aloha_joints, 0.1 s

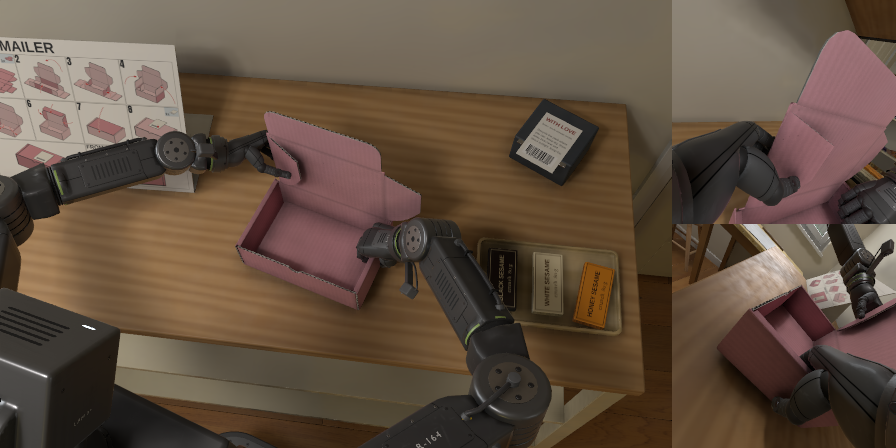R joints 74 40 -96 82 110 -46 -63, 539 -117 32, 9 -2 -100, 1 100 -2, 9, tips 11 30 103, 17 52 104, 4 52 104, -11 52 101, -23 52 92. L joints 63 46 -81 86 133 -16 10, 602 78 143, -7 -91 -41, -100 8 1, 11, tips 13 -24 103, 17 -49 105, 1 -48 105, -10 -49 101, -24 -47 92. Torso joints 769. Base. Camera 95 -316 1140, 39 24 -89, 42 -91 -6
[1.103, 0.802, -1.418, 1.494, 2.322, -0.281, 0.174, 0.14, 0.013, -0.024, 0.103, 0.017, -0.049, 0.105, 0.001, -0.048, 0.105, -0.010, -0.049, 0.101, -0.024, -0.047, 0.092, 1.295, 0.693, -1.681, 1.432, 1.916, -0.804, -1.094, 0.12, 0.011, 0.030, 0.103, 0.017, 0.052, 0.104, 0.004, 0.052, 0.104, -0.011, 0.052, 0.101, -0.023, 0.052, 0.092, 0.769, 0.000, 0.000, 0.000]

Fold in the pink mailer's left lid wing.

[1.089, 0.829, -1.401, 1.511, 2.327, -0.292, 0.163, 0.45, 0.012, -0.009, 0.103, 0.016, -0.067, 0.104, 0.001, -0.066, 0.104, -0.010, -0.061, 0.102, -0.024, -0.066, 0.091, 1.338, 0.845, -1.638, 1.638, 1.947, -0.711, -1.100, 0.37, 0.012, 0.018, 0.104, 0.017, 0.063, 0.105, 0.004, 0.061, 0.105, -0.011, 0.061, 0.102, -0.023, 0.061, 0.092, 0.768, 0.000, 0.000, 0.000]
